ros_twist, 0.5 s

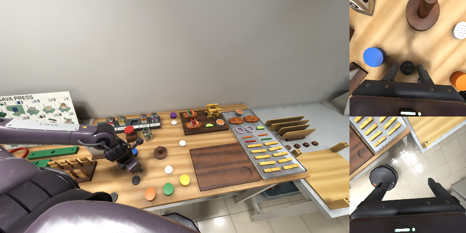R 362 -506 269, 0 0 -100, 0 -100 0, 110. L 299 297 15, 16 -8 -98, -44 -90 0, 54. Base. Head 20 44. Camera 130 28 620, 67 25 -70, 34 -94 0

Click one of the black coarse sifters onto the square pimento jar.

right_twist: {linear: {x: 0.000, y: 0.000, z: 0.000}, angular: {x: 0.00, y: 0.00, z: 0.00}}
right_gripper: {position: 0.110}
left_twist: {linear: {x: 0.000, y: 0.004, z: -0.001}, angular: {x: 0.00, y: 0.00, z: 0.00}}
left_gripper: {position: 0.055}
cmd_vel: {linear: {x: 0.000, y: 0.000}, angular: {z: 0.000}}
head: {pan: 0.00, tilt: 0.00}
